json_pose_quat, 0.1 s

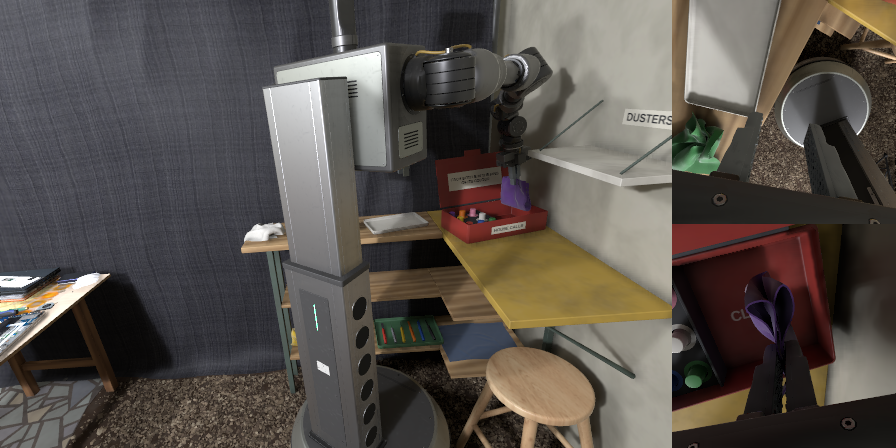R 684 -239 178, 14 -11 -99, 78 -60 17, 5. L 409 79 251, -1 -1 -100, -59 -81 1, 37. Base. Camera -711 -556 548, 70 62 -36, 64 -77 -8
{"right": {"position": [0.684, -0.239, 0.178], "rotation": [0.078, 0.893, 0.442, 0.038], "gripper": 0.005}, "left": {"position": [0.409, 0.079, 0.251], "rotation": [0.003, 0.951, -0.309, -0.002], "gripper": 0.037}, "base": [0.000, 0.000, 0.000]}

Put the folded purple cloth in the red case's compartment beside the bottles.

{"right": {"position": [0.689, -0.242, 0.167], "rotation": [0.089, 0.892, 0.441, 0.042], "gripper": 0.007}}
